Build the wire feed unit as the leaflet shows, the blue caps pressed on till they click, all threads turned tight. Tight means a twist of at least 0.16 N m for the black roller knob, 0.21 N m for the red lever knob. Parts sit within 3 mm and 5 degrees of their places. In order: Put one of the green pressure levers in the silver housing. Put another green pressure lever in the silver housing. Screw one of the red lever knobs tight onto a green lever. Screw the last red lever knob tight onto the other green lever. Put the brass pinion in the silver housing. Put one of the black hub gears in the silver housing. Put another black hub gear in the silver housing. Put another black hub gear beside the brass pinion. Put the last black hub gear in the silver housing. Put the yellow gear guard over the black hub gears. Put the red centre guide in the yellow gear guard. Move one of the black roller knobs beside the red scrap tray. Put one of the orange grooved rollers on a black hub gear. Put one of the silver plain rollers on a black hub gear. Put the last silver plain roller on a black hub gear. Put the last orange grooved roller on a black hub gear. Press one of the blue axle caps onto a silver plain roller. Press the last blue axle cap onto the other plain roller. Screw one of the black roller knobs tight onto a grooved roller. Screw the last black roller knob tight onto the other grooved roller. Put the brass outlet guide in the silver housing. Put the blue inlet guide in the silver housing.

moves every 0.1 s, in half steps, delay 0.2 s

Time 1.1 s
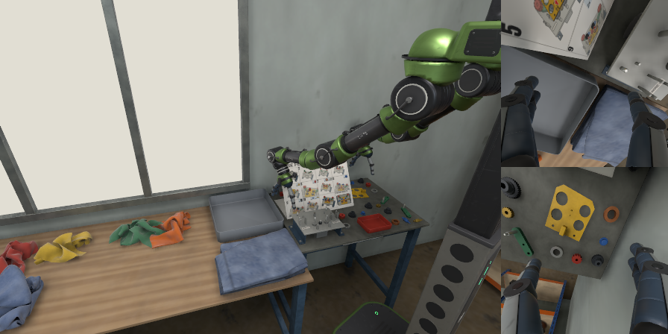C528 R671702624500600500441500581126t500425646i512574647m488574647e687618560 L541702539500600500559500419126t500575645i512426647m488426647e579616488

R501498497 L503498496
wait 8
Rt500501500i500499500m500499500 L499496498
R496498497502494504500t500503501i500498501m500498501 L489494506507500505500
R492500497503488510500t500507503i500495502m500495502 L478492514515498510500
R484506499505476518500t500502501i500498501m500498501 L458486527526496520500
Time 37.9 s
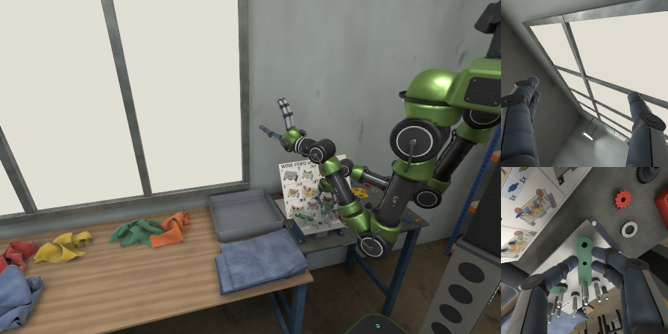C528 R595710535503600495593496463018t500483645i512518646m488517646e685662489 L520580497442438553454579541126t500575645i512426647m488426647e605664421

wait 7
R503498501
hold
hold
hold
hold
hold
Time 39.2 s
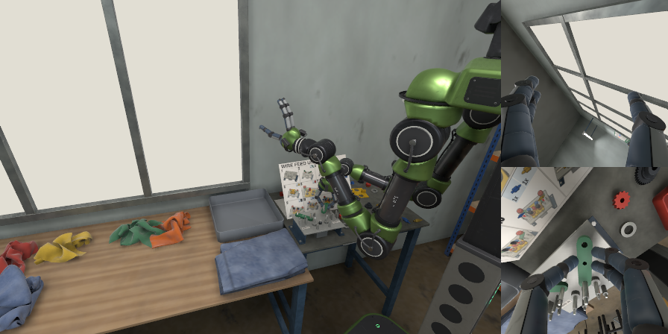C528 R595709536503600495593496463018t500483645i512518646m488517646e684662489 L520580497442438553454579541126t500575645i512426647m488426647e605664421

R503500501
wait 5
R504498500
R508498503 B500503500
R514498509 B500506500
R517500511 B500509500
R521500514 B500512500
R527500517 B500514500
R531498520 B500515500
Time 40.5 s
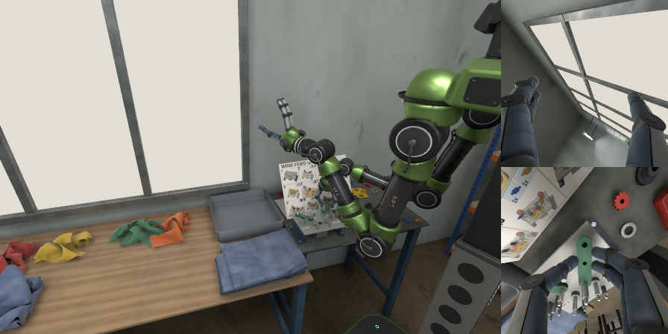C528 R595709536502600495593496463018t500483645i512518646m488517646e683663487 L518580496442438553454579541126t500575645i512426647m488426647e602664419

R532498522 B500515500
R532498522 B500515500
R529498521 B500513500
R528498519 B500511500
R524498515 B500509500
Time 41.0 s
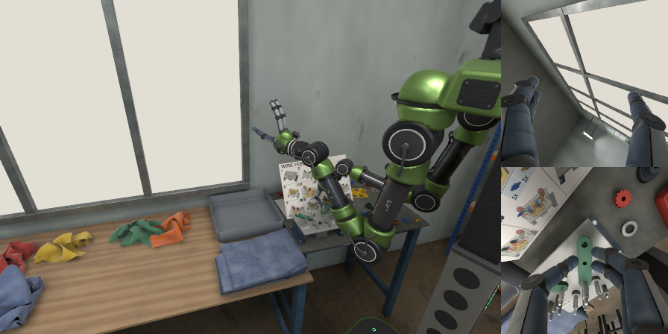C528 R594709535503600495593496463018t500483645i512518646m488517646e680663482 L511580491442438553454579541126t500575645i512426647m488426647e596664415

R517498511 B500506500
R511498508
hold
hold
hold
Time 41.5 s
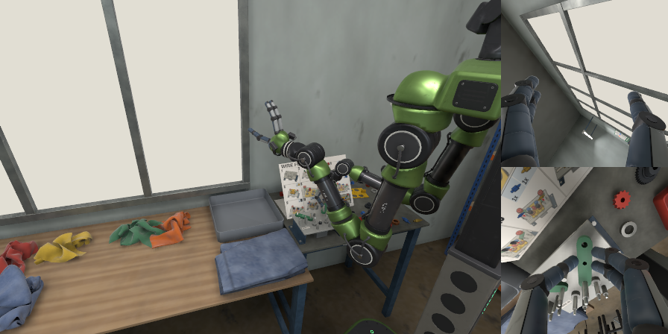C528 R595709535503600495593496463018t500483645i512518646m488517646e679663481 L508581489442438553454579541126t500575645i512426647m488426647e594664413

hold
R501498497
hold
hold
hold
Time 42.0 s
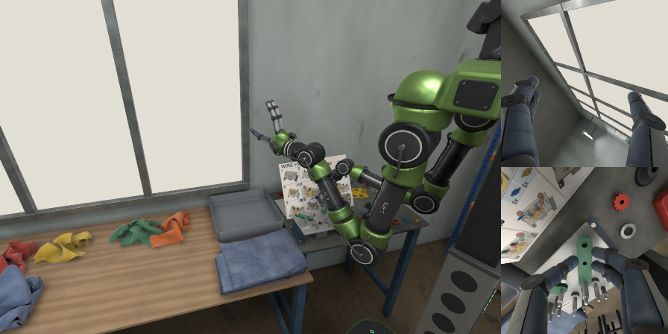C528 R595709536503600495593496463018t500483645i512518646m488517646e679663481 L509580489442438553454579541126t500575645i512426647m488426647e594664413

hold
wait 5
R501498497500502500500
R499500494500504500500
R495500491499506498500
R494500489501508497500
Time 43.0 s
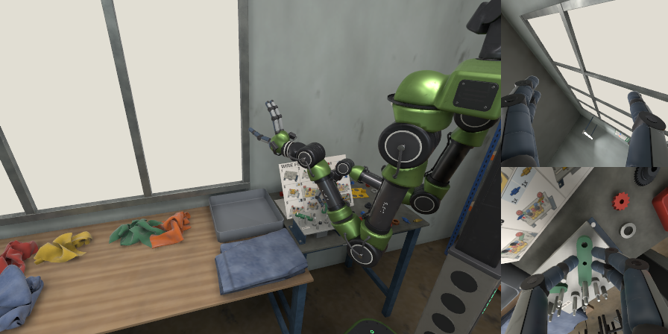C528 R595709536503600495592496462018t500483645i512518646m488517646e679663480 L509580489442438553454579541126t500575645i512426647m488426647e594664413

R495500491
R499502494
R501504497500502500500t500508498i500490497
R502508499
R502510499
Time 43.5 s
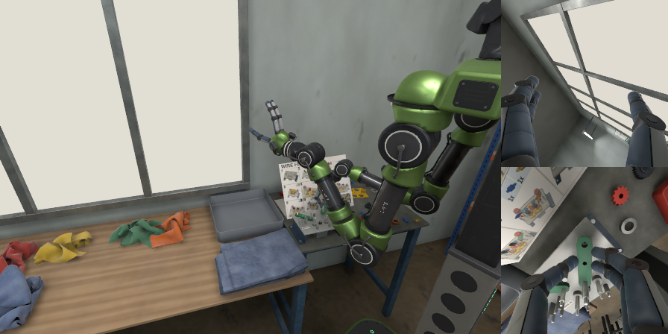C528 R594710534504600495591494459018t500483645i512518646m488517646e678663480 L509580489442438553454579541126t500575645i512426647m488426647e594664413

R502512499
R502512499
R502512499
R502512499
R502514499
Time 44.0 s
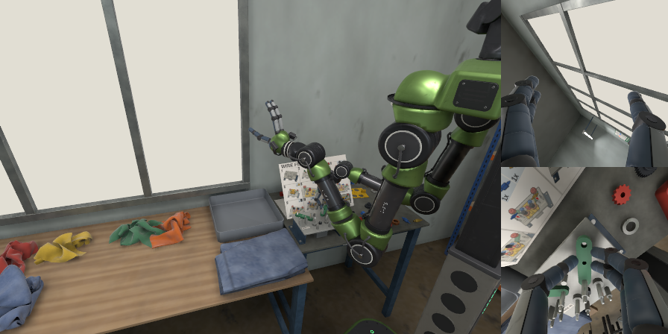C528 R594712534504600495591494458018t500482645i512517646m488516646e678663480 L509580489442438553454579541126t500575645i512426647m488426647e594664413

R502514499
R502514499
R502512499
R502514499
R500510500
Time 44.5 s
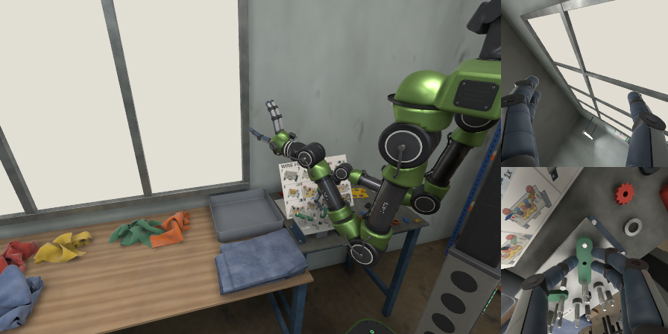C528 R594715534504600495591494458018t500482645i512518646m488516646e679663480 L509580489442438553454579541126t500575645i512426647m488426647e594664413

hold
R502502499
hold
hold
R502502499500502500500t500507497i500491496m500496499
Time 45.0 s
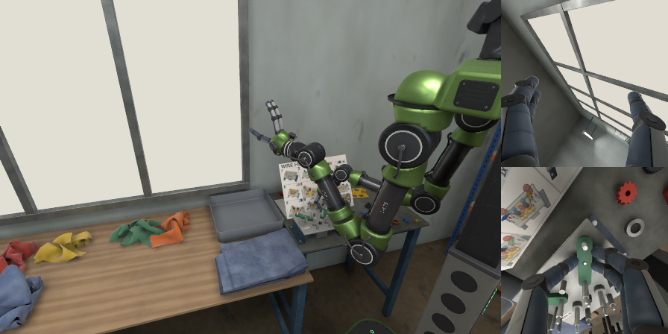C528 R594716534504600495591495458018t500483645i512518646m488516646e679663480 L509580489442438553454579541126t500575645i512426647m488426647e594664413

Rt500503499i500496499m500498500
Rt500499500i500501500m500501500
Rt500498500i500502500m500501500
Rt500496501i500503500m500503500
R502498499t500495501i500503500m500504500
R504478498500498500500t500491501i500505500m500507500
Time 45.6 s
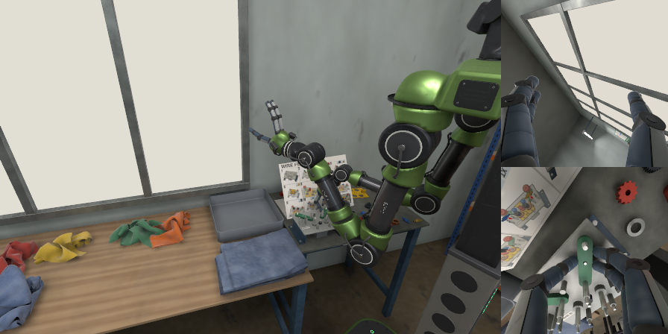C528 R594716534503600495590495458021t500482645i512521646m488519646e679663480 L509580489442438553454579541126t500575645i512426647m488426647e594664413

R509454500500490500500t500490501
R531434511501464502500t500494500
R557430522501432502500t500498500
R582448532504404503500t500501500
R595470538503388505500
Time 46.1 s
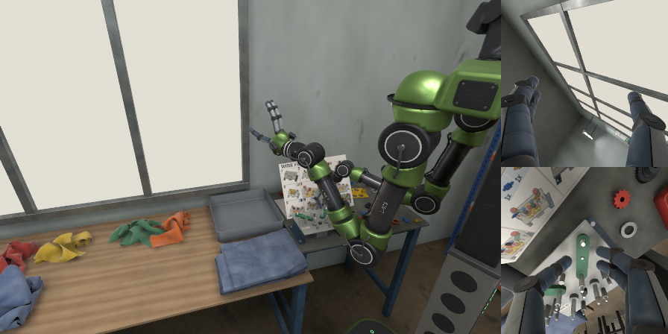C528 R598708536504600496596495472036t500472646i512526646m488525646e680664480 L509580489442438553454579541126t500575645i512426647m488426647e594664413

R600488540504380507500
R598502541502382508500
R584528535499396507500
R566556526498418505500
R542574516498448501500
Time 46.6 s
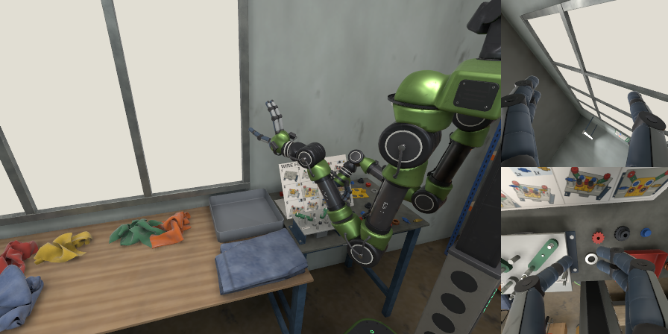C528 R616706543501600501589499546035t500473646i512526646m488525646e682664482 L509580489442438553454579541126t500575645i512426647m488426647e594664413

R524574508500472500500
R510562502
R504546500500496500500
hold
R502512499
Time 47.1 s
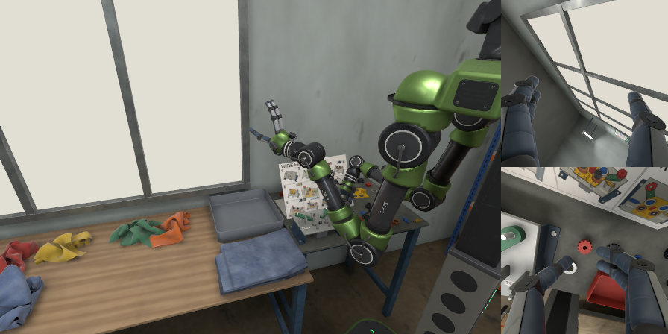C528 R622719545500600500576500565035t500473646i512526646m488525646e682663484 L509580489442438553454579541126t500575645i512426647m488426647e594664413

hold
hold
hold
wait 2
R501518497
R501538497
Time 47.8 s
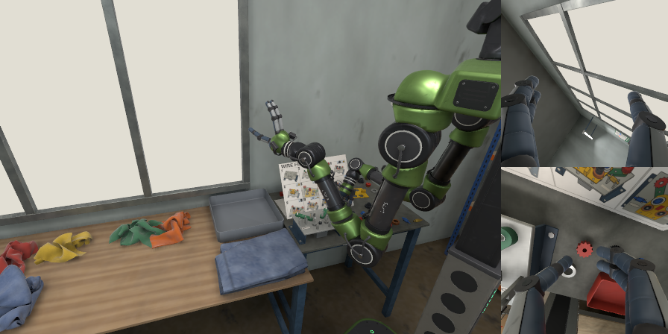C528 R622721545500600500576500566035t500473646i512526646m488525646e682663484 L509580489442438553454579541126t500575645i512426647m488426647e594664413

R503552496
R503550496
R502540499
R502528499t500505500i500496500m500497500
R502516499i500495500m500496500
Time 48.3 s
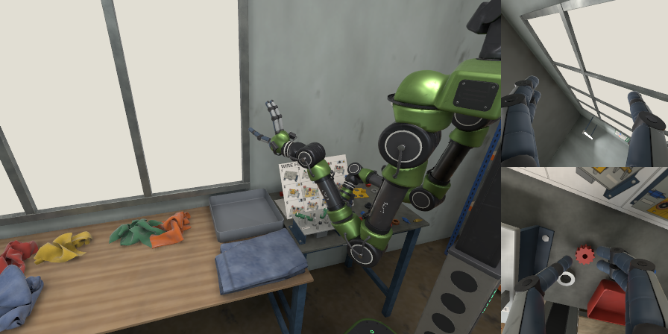C528 R622729545500600500576500566035t500473646i512526646m488525646e682663484 L509580489442438553454579541126t500575645i512426647m488426647e594664413

R502508499500502500500t500505500m500496500
Rt500505500i500495500m500496500
R501500497500500500500t500502500i500495500m500496500
Rt500502499i500499500m500499500
Rt500506498i500497499m500497499
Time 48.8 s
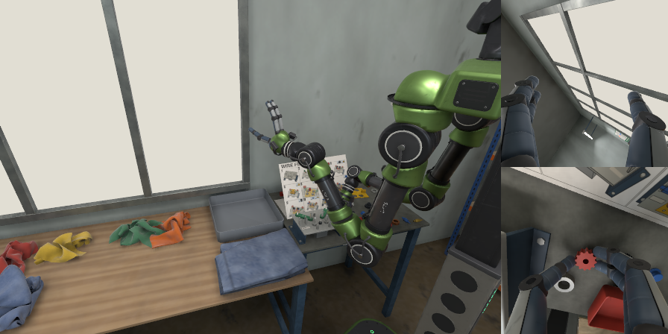C528 R622731545500600500576500565025t500479646i512520647m488521647e682663485 L509580489442438553454579541126t500575645i512426647m488426647e594664413

Rt500511496i500494498m500494498
R502500499t500511496i500492497m500492497
Rt500511496i500491497m500491497
Rt500510497
R502486499
R502464499
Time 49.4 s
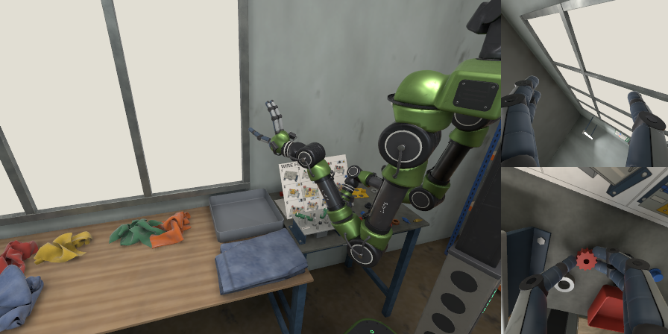C528 R622731545500600500576500565023t500481645i512520646m488521646e682663485 L509580489442438553454579541126t500575645i512426647m488426647e594664413

R500426500
R499386498
R477368491500490500500
R441372479500474500500
R399402467502456499500
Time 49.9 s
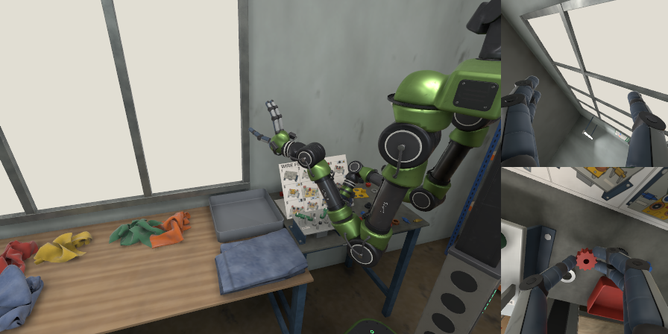C528 R622719545500600500576500565023t500481645i512520646m488521646e682663484 L509580489442438553454579541126t500575645i512426647m488426647e594664413

R365440458501440497500
R344470453501432497500
R335484449500430500500
R334488447501430502500
R334490447502430504500
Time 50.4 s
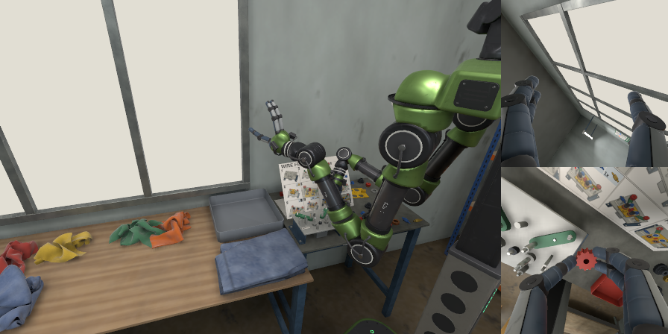C528 R599704539501600501550498587023t500481645i512520646m488521646e666659494 L509580489441438553454579541126t500575645i512426647m488426647e594664413

R342492448501432502500
R355494452501434502500
R382500460500444500500
R414508470500458500500
R447516480500474500500
